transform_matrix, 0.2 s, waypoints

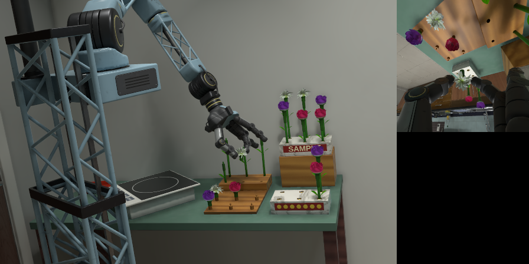R 532 -46 193, 2 -53 -85, 100 -2 3, 37, tips 0 -32 175, 30 108 170, 0 28 178, -30 104 171. Camera -715 -1321 666, 63 75 -21, 74 -66 -13
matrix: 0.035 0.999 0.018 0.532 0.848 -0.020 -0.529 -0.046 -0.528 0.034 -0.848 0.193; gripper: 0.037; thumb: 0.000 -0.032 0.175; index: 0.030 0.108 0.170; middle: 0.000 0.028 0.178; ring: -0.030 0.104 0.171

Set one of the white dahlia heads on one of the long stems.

matrix: -0.111 0.988 0.109 0.546 0.842 0.152 -0.518 -0.042 -0.528 0.034 -0.848 0.200; gripper: 0.022; thumb: 0.000 -0.028 0.175; index: 0.030 0.113 0.166; middle: 0.000 0.024 0.177
